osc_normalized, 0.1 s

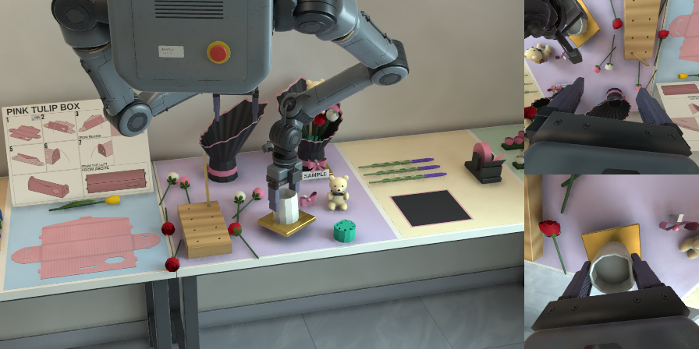R 288 -201 95, 0 0 -100, 71 -70 0, 68. L 386 -63 312, 0 0 -100, 0 100 0, 94. Base. Camera -1530 -168 1227, 87 1 -50, 2 -100 1

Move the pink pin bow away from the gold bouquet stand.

[-0.002, 0.004, -0.001, 0.001, 0.000, 0.183, 0.37, 0.000, 0.000, 0.000, 0.000, 0.000, 0.000, -1.00, 0.000, 0.000, 0.000]
